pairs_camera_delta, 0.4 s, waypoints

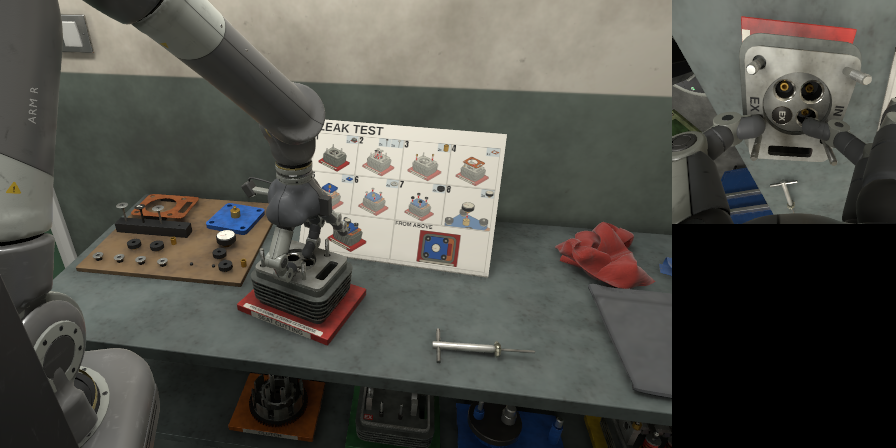R -67 73 877, 1 85 52, 44 -47 77, 39, tips 0 -32 158, 30 119 162, 0 30 160, -30 123 158. Base. Camera 622, 0 -86 -52

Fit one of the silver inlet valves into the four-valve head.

position x=-18 y=-40 z=-9 grip=+1 thumb thumb_x=+0 thumb_y=+0 thumb_z=+0 index index_x=+0 index_y=+5 index_z=-5 middle middle_x=+0 middle_y=+0 middle_z=+0 ring ring_x=+0 ring_y=+1 ring_z=-1 | base forward=+0 left=+0 turn_left=+0.1
